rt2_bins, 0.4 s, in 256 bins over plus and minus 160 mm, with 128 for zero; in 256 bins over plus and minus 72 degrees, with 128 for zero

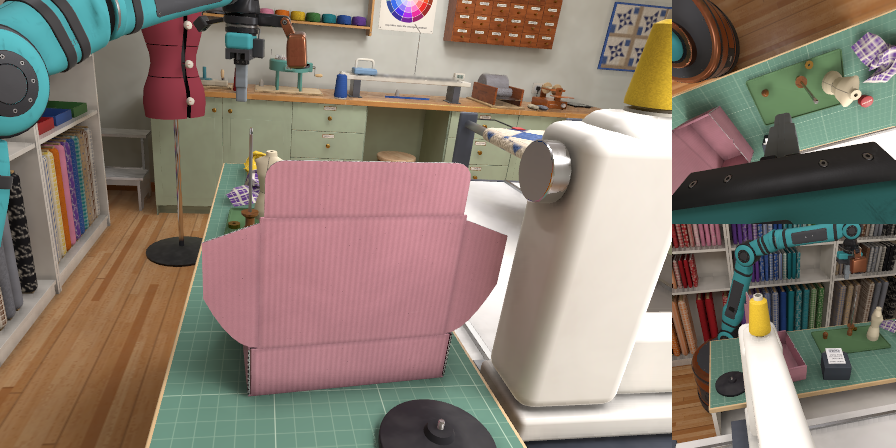R 425 605 345, 0 0 -100, 10 100 0, 0. Camera 472 -449 487, 15 92 -37, 99 -13 8

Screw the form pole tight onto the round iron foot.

0 130 133 125 128 128 128 162
